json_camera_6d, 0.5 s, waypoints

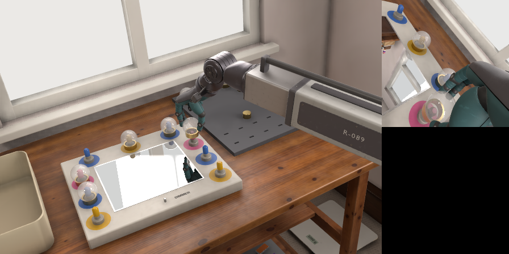R 0 -9 1275, 9 84 53, -76 -29 58, 42, tips 14 17 122, 25 74 123, 7 74 123, -8 29 65, -17 31 57. Base. Camera 1566, -10 -84 -54
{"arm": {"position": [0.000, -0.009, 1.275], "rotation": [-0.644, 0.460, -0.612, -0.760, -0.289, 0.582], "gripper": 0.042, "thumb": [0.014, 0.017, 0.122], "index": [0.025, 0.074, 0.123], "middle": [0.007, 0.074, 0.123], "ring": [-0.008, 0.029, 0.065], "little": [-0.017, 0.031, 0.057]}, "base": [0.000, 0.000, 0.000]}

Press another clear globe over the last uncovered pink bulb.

{"arm": {"position": [0.002, 0.017, 1.292], "rotation": [-0.643, 0.464, -0.609, -0.761, -0.295, 0.579], "gripper": 0.028, "thumb": [0.019, 0.055, 0.108], "index": [0.021, 0.052, 0.118], "middle": [0.005, 0.053, 0.116], "ring": [-0.008, 0.028, 0.063], "little": [-0.016, 0.031, 0.056]}, "base": [0.000, 0.000, 0.000]}
